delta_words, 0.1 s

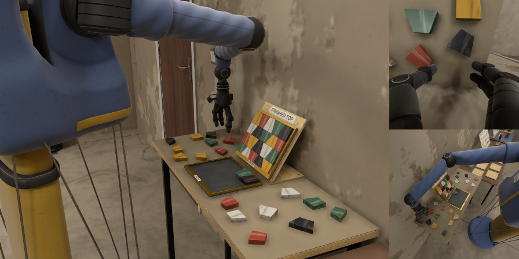R 118 614 1807, 1 100 0, -36 0 93, 76, tips 0 -50 177, 15 49 178, -15 49 178. Base. Camera 669, -1 33 94, 100 4 0

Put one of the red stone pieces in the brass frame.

R right 7 up 4 near 23 cw 11 close 17t500509490i500487485m500487485
